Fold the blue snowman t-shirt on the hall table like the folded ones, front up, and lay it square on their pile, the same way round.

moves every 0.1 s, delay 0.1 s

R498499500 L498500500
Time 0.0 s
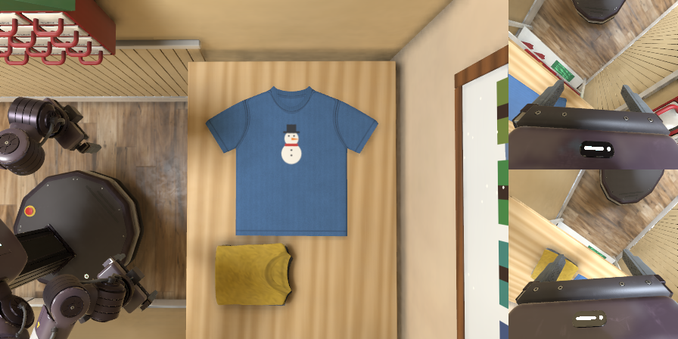C588 R421768191500600500433500575110e377699129 L389757280500600500433500575110e314698266

B503500500
B511500500
B522500500
B532500500
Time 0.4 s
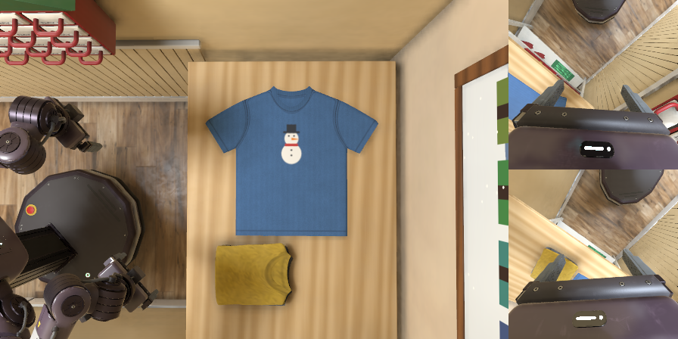C588 R422767192500600500434500575110e379699130 L391757281500600500433500575110e315698267

B540500500
B545500500
B547500500
B545500500
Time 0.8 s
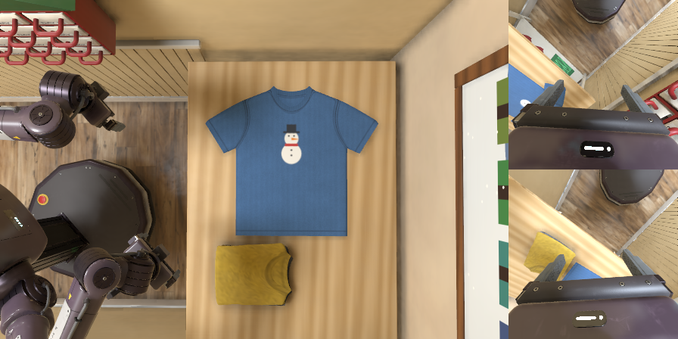C588 R437768205500600500434500575110e391699142 L405758295500600500433500575110e328698278

B542500500
B535500500
B527500500
B517500500
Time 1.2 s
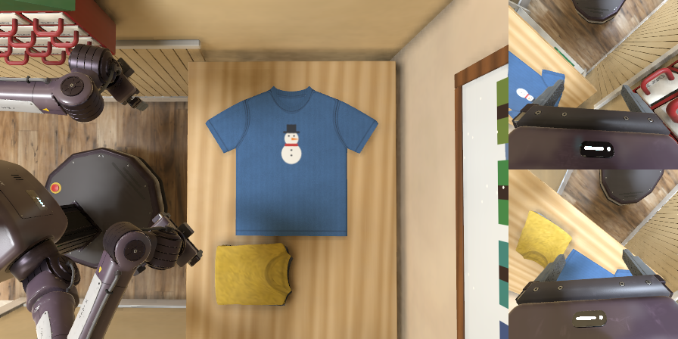C588 R450768217500600500434500575110e405699153 L418757306499600500433500575110e341698291

B507500500
hold
hold
hold
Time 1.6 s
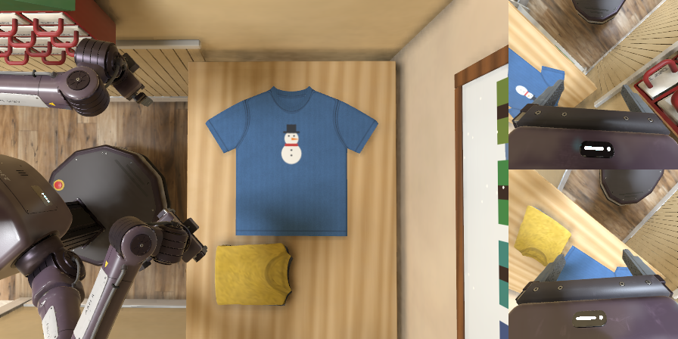C588 R451767218500600500434500575110e408699156 L420757308500600500433500575110e344698294

hold
L500501501
R498497500 L498497500
R497493499e501494501 L497493499e501495499
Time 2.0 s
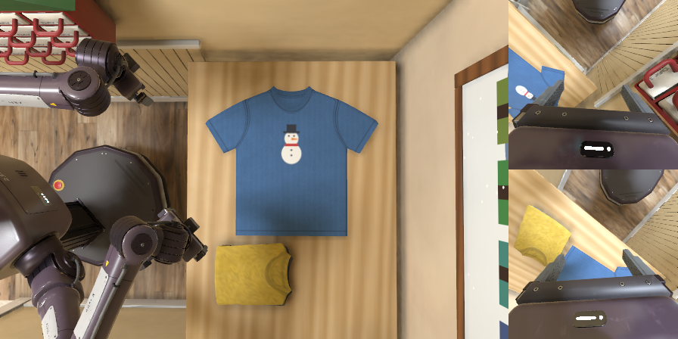C588 R452768218500600500434500575110e408699157 L420757308500600500433500575110e345698293

R498489499e502490501 L497490499e501491502
R498486500e502486502 L497487500e502488501
R499484501e502484502 L498484501e503486499
R499480500e502481502 L499480500e503483498
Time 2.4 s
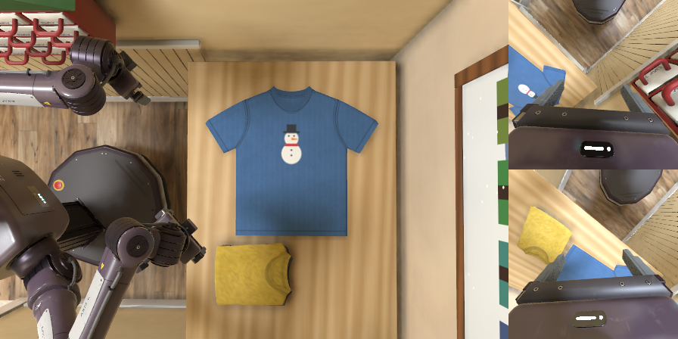C588 R452762218500600500434500575110e408695157 L420752308500600500433500575110e345694293

R498477500e501478502 L498477500e503481496
R498473500e499477503 L498474500e504480493
R498473500e499476504 L498474500e504480493
R499477500e501478503 L498478500e503481498
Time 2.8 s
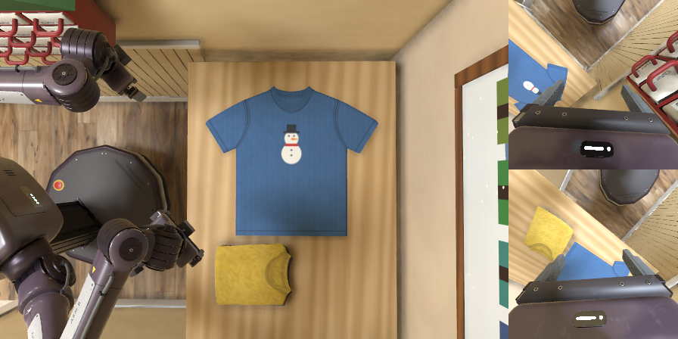C588 R452752218500600500434500575110e408686157 L420741308500600500433500575110e345685292

R499479500e502479502 L498479500e503481499
R499479500e502479502 L498479500e502481499
R498478500e501479502 L498479500e502481499
R498479500e502480501 L497481500e502481500
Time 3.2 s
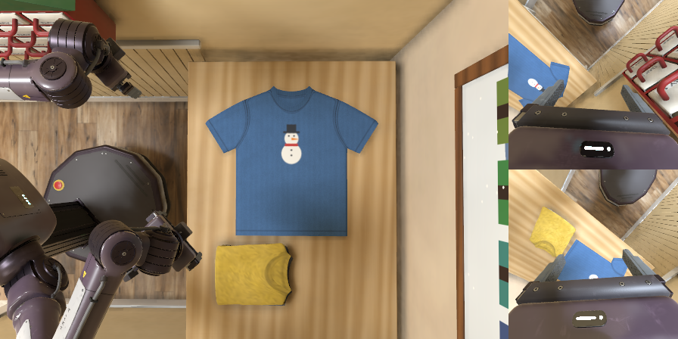C588 R452742218500600500434500575110e407676157 L420732308500600500433500575110e345675291

R498479500e502480502 L497480500e502482499
R498480500e502480502 L498480500e503482499
R498479500e501479502 L498479500e503482498
R498479500e501479502 L498480500e503482499
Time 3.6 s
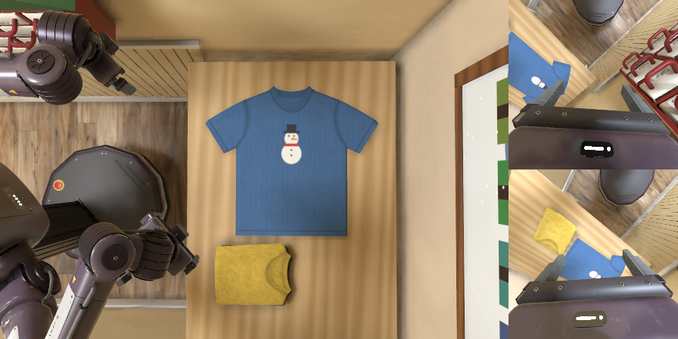C588 R452733218500600500434500575110e407667157 L420723308500600500433500575110e345666291

R498480500e502480502 L498480499e502481500
R498479500e502479502 L498480499e502481499
R498479500e502479502 L498480500e503481499
R498478500e501479502 L497479500e503481499
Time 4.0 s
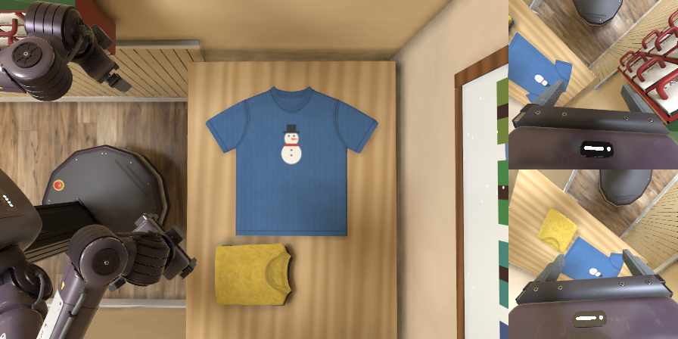C588 R452724218500600500434500575110e407658157 L420714308500600500433500575110e345657291

R499479500e502479502 L497479500e503482499
R499478500e502479503 L498479500e503481498
R498478500e501479503 L498479500e503481497
R498479500e501480502 L498480500e503482499
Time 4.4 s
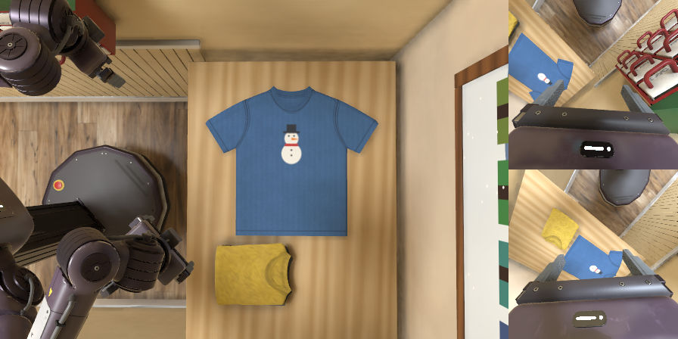C588 R452715218500600500434500575110e407649157 L420704308500600500433500575110e345648291

R498479500e502480502 L497480500e503482499
R498479500e502480502 L497480500e503482499
R498479500e502479502 L498480500e503482499
R498478500e501478502 L498479500e503481498
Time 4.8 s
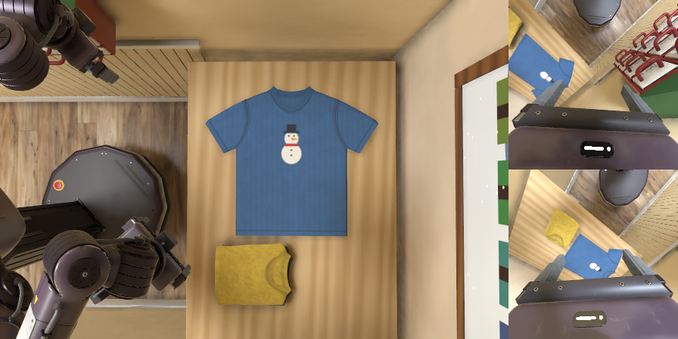C588 R452706218500600500434500575110e407640157 L420695308500600500433500575110e345639291

R498478500e501479502 L497479500e502481498
R498480500e502480502 L497480500e502482500
R498480500e502480502 L497480500e503482500
R498479500e502479502 L498480500e503482498
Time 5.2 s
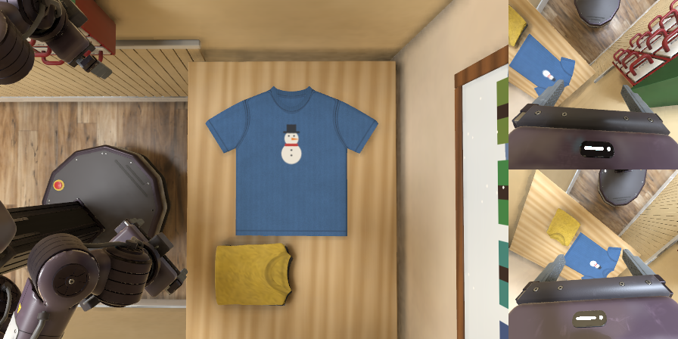C588 R452697218500600500434500575110e407631157 L420686308500600500433500575110e345630292

R498478500e502479503 L498479500e503481498
R498480500e502479502 L497481500e502481500
R498484500e503481501 L497484500e502482504
R498487500e504484500 L497488500e502485506
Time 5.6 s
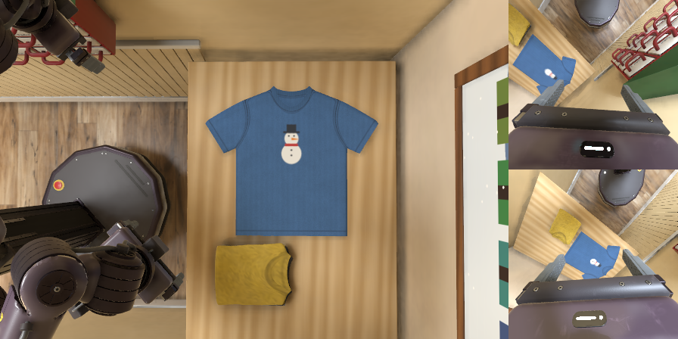C588 R452688218500600500434500575110e407622157 L420678308500600500433500575110e345621292

R498490500e504490501 L498491500e502491503
R498494500e502495502 L498495500e503497499
hold
L497499499
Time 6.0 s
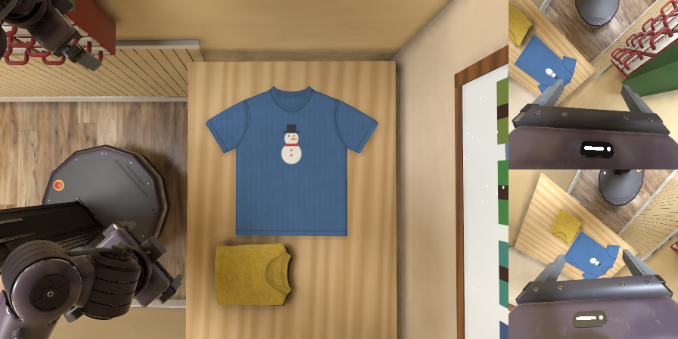C588 R452685218500600500434500575110e408617156 L420675308500600500433500575110e345615294

hold
hold
hold
hold
R499501500500499500500
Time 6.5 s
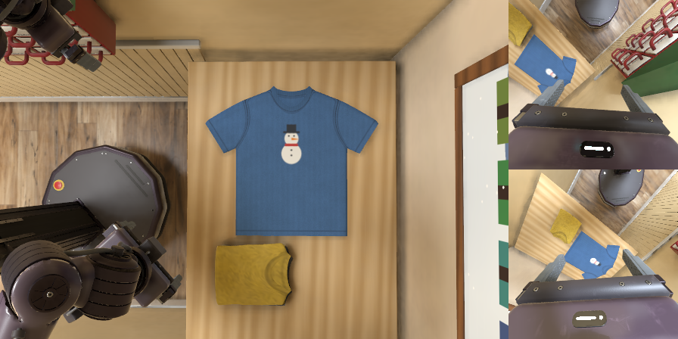C588 R452685218500600500434500575110e408617156 L420674308500600500433500575110e345615294

R501504500501498500500
R503507499501496500500
R505511498501494499500
R507515499502493499500
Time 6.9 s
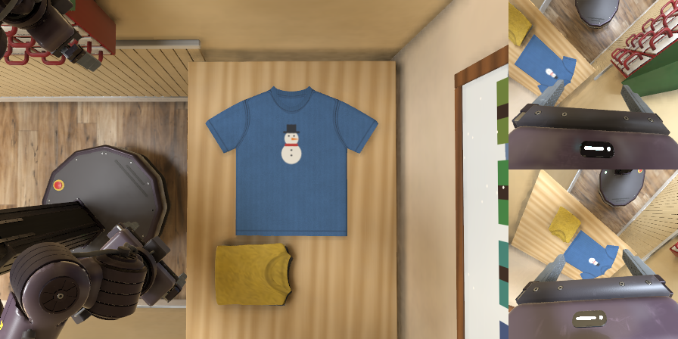C588 R454688218500600501430499572110e409618156 L420674308500600500433500575110e345615294

R509518500503491499500e513514494
R510522500504490499500e515517492
R510526500504489498500e515519492
R510530501504487498500e515521491
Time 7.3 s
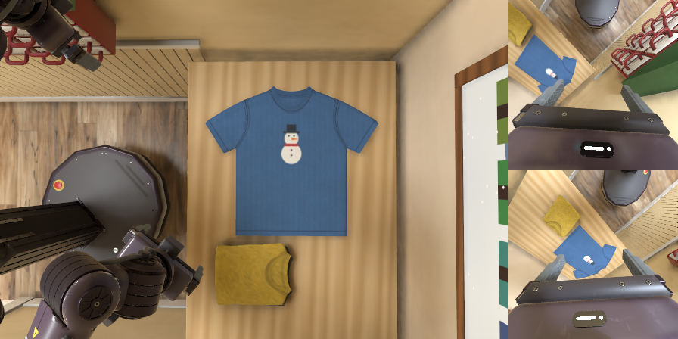C588 R458697218500600506421497561110e414624152 L420674308500600500433500575110e345615294

R509533504505486498500e516524491
R508537506506485497500e516528490
R506541508507484496500e515531490
R504543510507484496500e515534490
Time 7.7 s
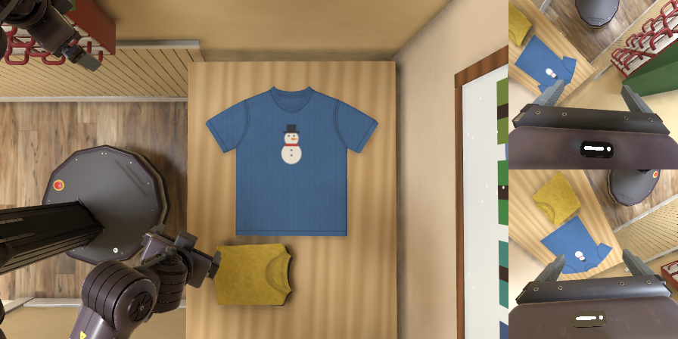C588 R463713220502599514409496541110e420635148 L420674308500600500433500575110e345615294

R501545513508484495500e514538490
R499545516509485494500e512541490
R498543520510485492500e509543491
R497540524510486491500e508546494
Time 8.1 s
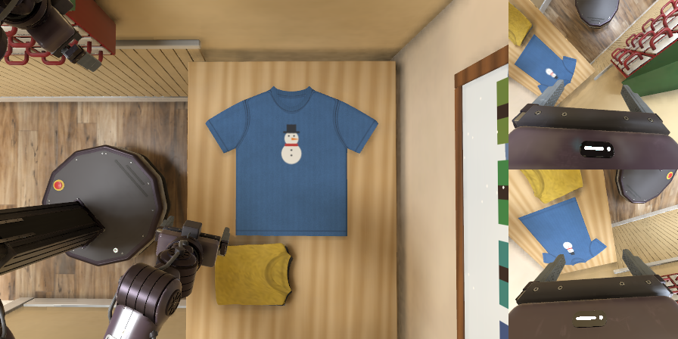C588 R465734226504596528402499518110e426652143 L420674308500600500433500575110e344615294

R498536526511487490500e505549494
R499533527511489488500e502551496
R498531529510490487500 Le503502499
R495531528508492487500
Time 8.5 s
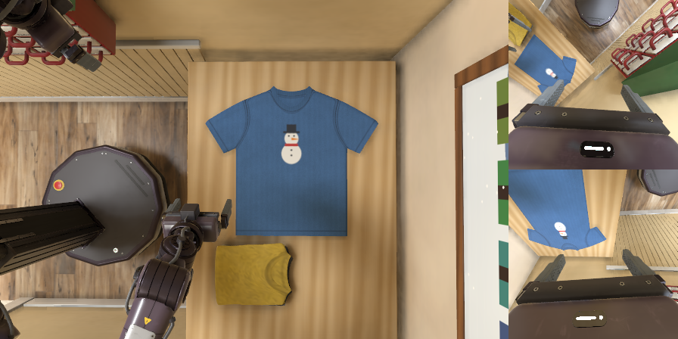C588 R465750238512589544401514499110e428673140 L420674308500600500433500575110e344615294

R493529528507494487500e492555504
R490526529505495487500e489556508
R487526528503496488500e485555510
R489522526502498488500e482552513
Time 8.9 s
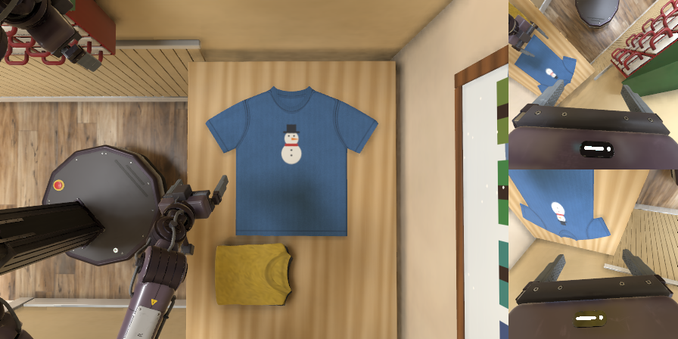C588 R462763251524581553406533492110e425696142 L420674308500600500433500575110e345615294

R494520523499500488500e481549515
R501517519497501488500e479547521
R507515515494501489500e479543524
R506517512491502491500e479540527
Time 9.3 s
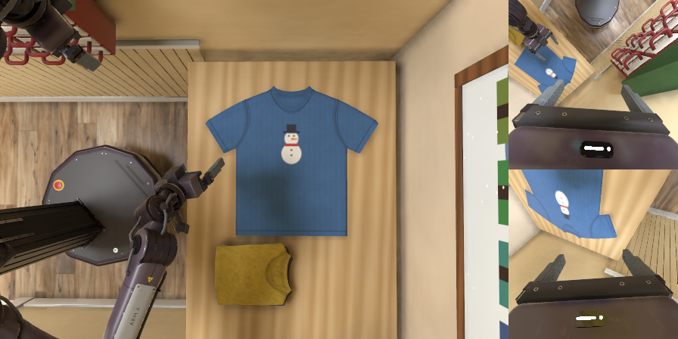C588 R461773261537578551413548490110e416717149 L420674308500600500433500575110e345615294

R502517510490502493500e478537530
R496519509488501496500e476533531
R491519508487499499500e477529533
R484519509487498501500e477525533
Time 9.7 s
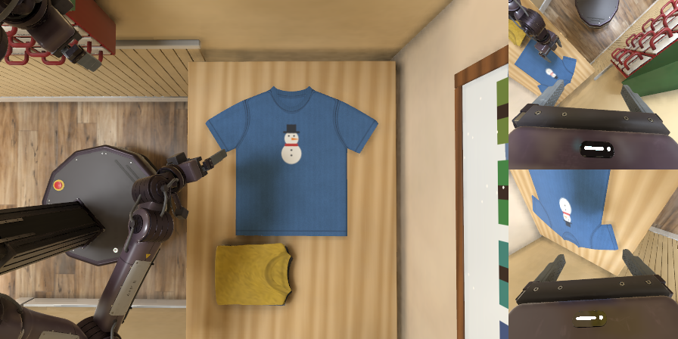C588 R461781265544582537417553482110e406734161 L420674308500600500433500575110e345616293

R479518509487497503500e477522533
R475517509487495505500e478518534
R472514510487494507500e479514533
R469512511488493508500e480511533
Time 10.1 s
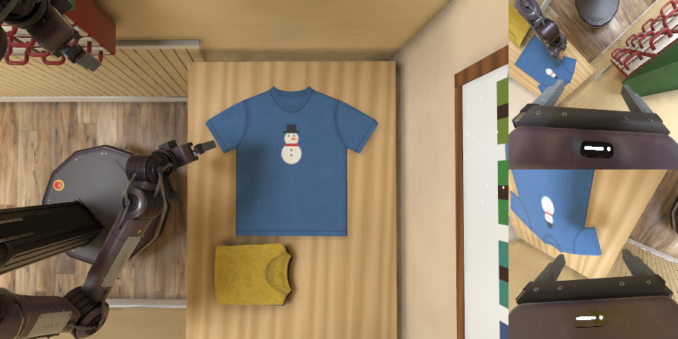C588 R452789270537590522416542467110e396743175 L420674308500600500433500575110e345616293

R467510511489493509500e481509531
R467508510490492509500e482507529
R467505510492491509500e483504526
R469503510493492509500e485503524
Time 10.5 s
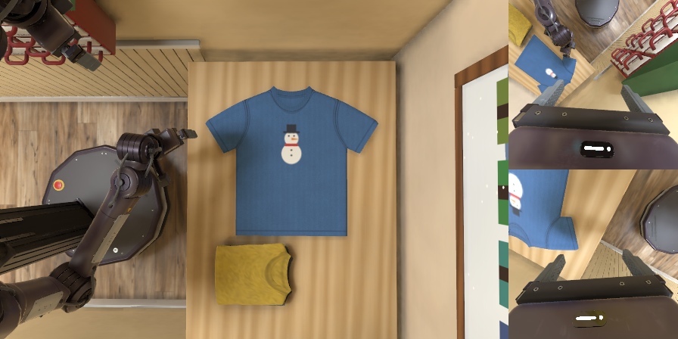C588 R438794274521597510416524451110e386747188 L420674308500600500433500575110e345616293

R471501510494492509500
R472499509495492508500
R476498508496493507500
R480498506496494506500
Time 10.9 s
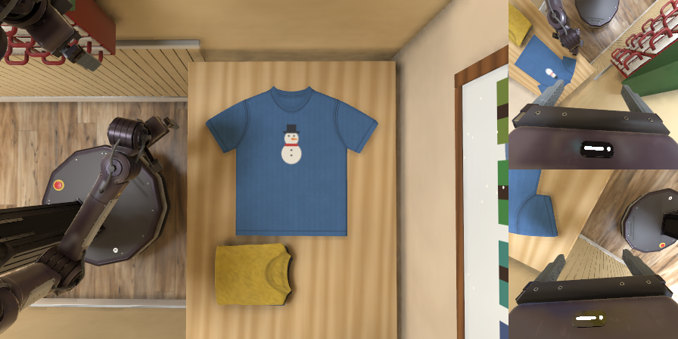C588 R425794279506600503421507439110e378748199 L420674308500600500433500575110e345616293

R483498505497495505500
R487498503498496504500
R492499501
R495499501e502500500
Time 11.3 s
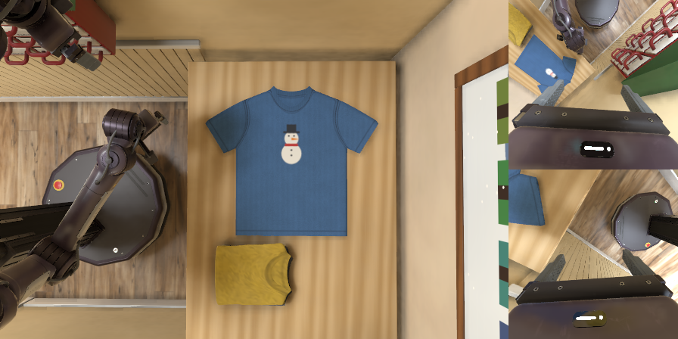C588 R420794281500600500425500434110e376748203 L420674308500600500433500575110e345616293

Re503500499
hold
hold
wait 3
R498499499
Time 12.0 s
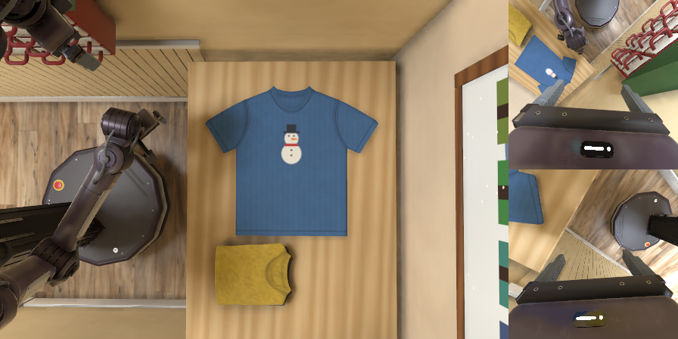C588 R419794281500600500425500434110e376748202 L420674308500600500433500575110e345616293

hold
hold
hold
B501500497
B506498489
